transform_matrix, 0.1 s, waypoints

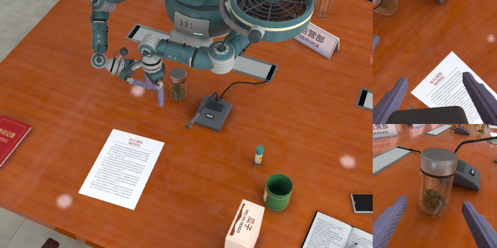R 122 -157 91, -29 89 -35, 95 31 1, 80. L 294 -69 219, -1 0 -100, 60 80 0, 80. Camera 1290 511 1510, -56 -26 -79, -40 91 -1
right matrix: -0.116 0.950 -0.289 0.122 0.332 0.311 0.891 -0.157 0.936 0.007 -0.352 0.091; gripper: 0.080
left matrix: -0.802 0.598 -0.006 0.294 0.598 0.802 -0.001 -0.069 0.004 -0.005 -1.000 0.219; gripper: 0.080

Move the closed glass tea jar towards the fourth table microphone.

done
